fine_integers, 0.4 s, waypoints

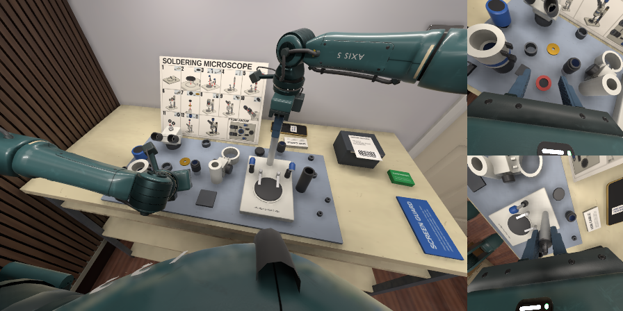R 531 -38 1027, 0 1 -100, 98 -20 0, 23. L 397 240 917, 67 24 -71, 34 -94 0, 56. Base. Head 10 46. Camera 109 14 1343, 68 12 -72, 17 -99 0
53092,-3816,102654,-24230,-19883,-104,2284,39734,23995,91730,-27482,-4760,-11401,5648,0,0,0,1729,8019

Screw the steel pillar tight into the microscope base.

53111,-3831,102659,-24203,-19866,-37,3454,39741,23988,91729,-27482,-4760,-11402,5648,-6,0,1,1706,8012
